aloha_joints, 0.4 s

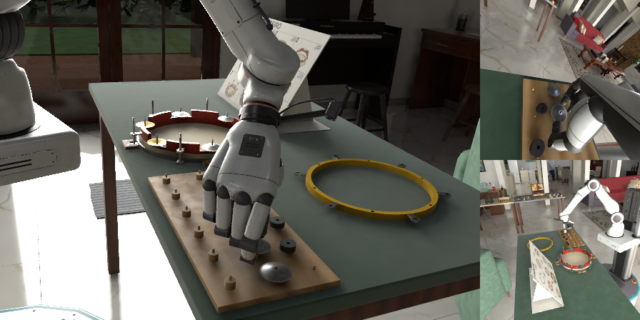R joints 48 33 110 -66 62 114, 302 -477 14, 0 0 -100, -80 -60 0, 28, tips 24 32 154, 24 100 157, 9 62 105, -14 57 93, -31 56 84. Torso joints 489. Base. Camera -146 -936 426, 61 69 -38, 76 -64 6
[0.845, 0.570, 1.914, -1.147, 1.083, 1.983, 0.20, 0.024, 0.032, 0.154, 0.024, 0.100, 0.157, 0.009, 0.062, 0.105, -0.014, 0.057, 0.093, -0.031, 0.056, 0.084, 0.489, 0.000, 0.000, 0.000]

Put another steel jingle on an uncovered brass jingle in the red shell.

[0.845, 0.569, 1.914, -1.147, 1.082, 1.983, 0.15, 0.024, 0.035, 0.154, 0.024, 0.097, 0.156, 0.009, 0.062, 0.105, -0.014, 0.057, 0.093, -0.030, 0.056, 0.084, 0.489, 0.000, 0.000, 0.000]
